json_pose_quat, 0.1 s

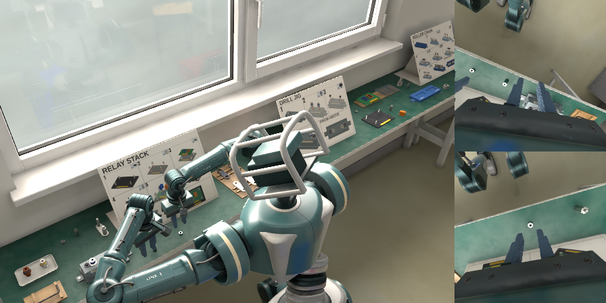R 399 146 63, 1 0 -100, 6 100 0, 28. L 303 321 130, 0 1 -100, -20 98 1, 28. Base. Camera -563 661 1229, 63 -48 -61, -61 -79 0
{"right": {"position": [0.399, 0.146, 0.063], "rotation": [0.003, 0.029, 1.000, 0.002], "gripper": 0.028}, "left": {"position": [0.303, 0.321, 0.130], "rotation": [0.003, -0.099, 0.995, 0.004], "gripper": 0.028}, "base": [0.000, 0.000, 0.000]}

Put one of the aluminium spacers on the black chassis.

{"right": {"position": [0.398, 0.146, 0.060], "rotation": [0.004, 0.029, 1.000, 0.002]}}
